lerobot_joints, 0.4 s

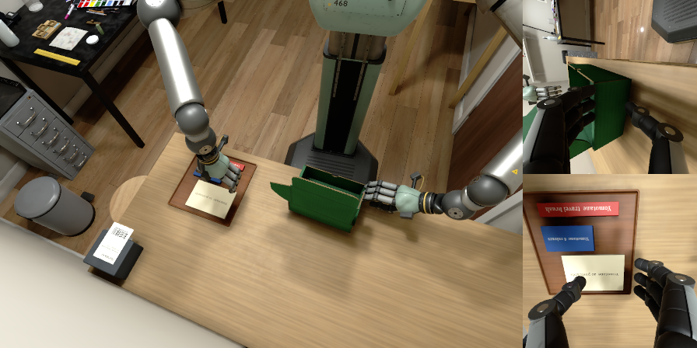R joints 91 45 -112 87 -69 2 44, 552 -317 927, -1 -1 -100, 3 100 -1, 71, tips 0 -45 145, 23 44 146, 0 44 147, -23 44 147. L joints 60 52 -94 83 -38 38 24, 479 148 882, -11 -83 -55, 9 55 -83, 43, tips 0 31 145, 23 -29 146, 0 -29 146, -23 -29 147. Torso joints 834. Base. Camera 915 12 1774, -43 -22 -88, -29 95 -9
{"right_j1.pos": 90.7, "right_j2.pos": 45.2, "right_j3.pos": -112.0, "right_j4.pos": 86.8, "right_j5.pos": -69.3, "right_j6.pos": 2.0, "right_j7.pos": 43.6, "right_grip.pos": 56, "right_thumb_x.pos": 0.0, "right_thumb_y.pos": -45.0, "right_thumb_z.pos": 145.0, "right_index_x.pos": 23.0, "right_index_y.pos": 43.8, "right_index_z.pos": 146.5, "right_middle_x.pos": 0.0, "right_middle_y.pos": 43.9, "right_middle_z.pos": 146.7, "right_ring_x.pos": -23.0, "right_ring_y.pos": 43.7, "right_ring_z.pos": 146.5, "left_j1.pos": 59.7, "left_j2.pos": 51.7, "left_j3.pos": -93.8, "left_j4.pos": 82.9, "left_j5.pos": -38.4, "left_j6.pos": 38.0, "left_j7.pos": 24.2, "left_grip.pos": 34, "left_thumb_x.pos": 0.0, "left_thumb_y.pos": 31.3, "left_thumb_z.pos": 144.5, "left_index_x.pos": 23.0, "left_index_y.pos": -29.1, "left_index_z.pos": 146.5, "left_middle_x.pos": 0.0, "left_middle_y.pos": -29.0, "left_middle_z.pos": 146.4, "left_ring_x.pos": -23.0, "left_ring_y.pos": -28.7, "left_ring_z.pos": 146.5, "t1.pos": 834.0, "forward.pos": 0.0, "left.pos": 0.0, "turn_left.pos": 0.0}

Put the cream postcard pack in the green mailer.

{"right_j1.pos": 90.1, "right_j2.pos": 43.7, "right_j3.pos": -112.7, "right_j4.pos": 74.7, "right_j5.pos": -69.0, "right_j6.pos": 5.7, "right_j7.pos": 36.8, "right_grip.pos": 57, "right_thumb_x.pos": 0.0, "right_thumb_y.pos": -44.8, "right_thumb_z.pos": 144.6, "right_index_x.pos": 23.0, "right_index_y.pos": 43.3, "right_index_z.pos": 146.3, "right_middle_x.pos": 0.0, "right_middle_y.pos": 44.2, "right_middle_z.pos": 146.7, "right_ring_x.pos": -23.0, "right_ring_y.pos": 43.5, "right_ring_z.pos": 146.3, "left_j1.pos": 59.5, "left_j2.pos": 51.3, "left_j3.pos": -94.1, "left_j4.pos": 82.8, "left_j5.pos": -38.6, "left_j6.pos": 36.5, "left_j7.pos": 24.4, "left_grip.pos": 22, "left_thumb_x.pos": 0.0, "left_thumb_y.pos": 30.9, "left_thumb_z.pos": 144.4, "left_index_x.pos": 23.0, "left_index_y.pos": -19.6, "left_index_z.pos": 144.7, "left_middle_x.pos": 0.0, "left_middle_y.pos": -20.0, "left_middle_z.pos": 145.3, "left_ring_x.pos": -23.0, "left_ring_y.pos": -20.8, "left_ring_z.pos": 145.1, "t1.pos": 833.3, "forward.pos": 0.0, "left.pos": 0.0, "turn_left.pos": 0.0}
